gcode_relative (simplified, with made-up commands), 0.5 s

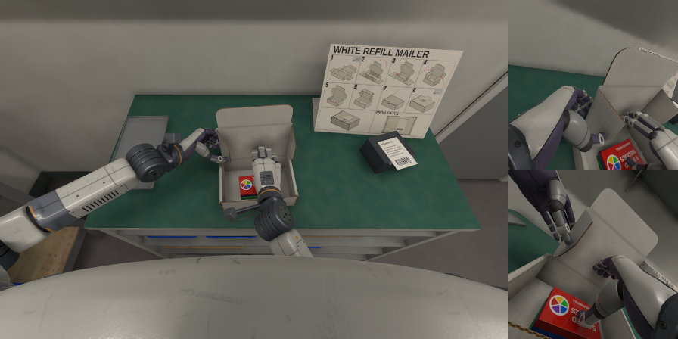R 463 -12 889, 58 6 -81, 81 7 58, 87, tips 17 -3 122, 21 101 125, 4 97 125, -13 98 121, -28 97 106. L 501 90 942, 3 -82 -58, -100 -4 0, 51, tips 15 -11 123, 20 -79 124, 5 -75 125, -12 -75 121, -28 -77 109. Base. Head 0 60. Camera 115 0 1485, 50 0 -86, 0 -100 0

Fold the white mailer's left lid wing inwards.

T1 G91 G1 X-12.8 Y-3.6 Z19.8 A0.3 B0.7 C0.6 S82.2
T1 M100 (thumb) -3.2 3.3 3.4
T1 M100 (index) -0.1 -16.8 1.3
T1 M100 (middle) 0.1 -13.0 0.0
T1 M100 (ring) 0.0 -14.3 0.0
T1 M100 (little) 0.3 -13.2 3.7
T2 G91 G1 X-3.9 Y35.6 Z44.3 A8.1 B-4.1 C0.4 S42.9
T2 M100 (thumb) -0.7 -9.1 1.9
T2 M100 (index) 0.0 1.5 0.9
